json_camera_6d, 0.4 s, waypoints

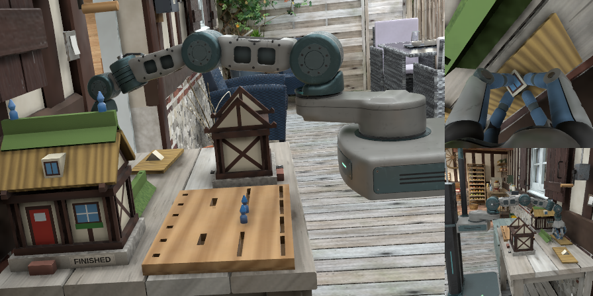R -326 93 1409, -9 96 27, -99 -11 5, 27, tips 0 -24 157, 26 0 158, 0 22 156, -26 0 157. Base. Camera 460, -10 -96 -25
{"arm": {"position": [-0.326, 0.093, 1.409], "rotation": [-0.079, 0.260, -0.962, -0.993, -0.108, 0.052], "gripper": 0.027, "thumb": [0.000, -0.024, 0.157], "index": [0.026, 0.000, 0.158], "middle": [0.000, 0.022, 0.156], "ring": [-0.026, 0.000, 0.157]}, "base": [0.000, 0.000, 0.000]}

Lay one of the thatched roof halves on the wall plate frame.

{"arm": {"position": [-0.328, 0.073, 1.403], "rotation": [-0.079, 0.260, -0.962, -0.993, -0.109, 0.052], "gripper": 0.001, "thumb": [0.000, -0.016, 0.155], "index": [0.008, 0.000, 0.150], "middle": [0.000, 0.010, 0.152], "ring": [-0.009, 0.000, 0.150]}, "base": [0.000, 0.000, -0.001]}
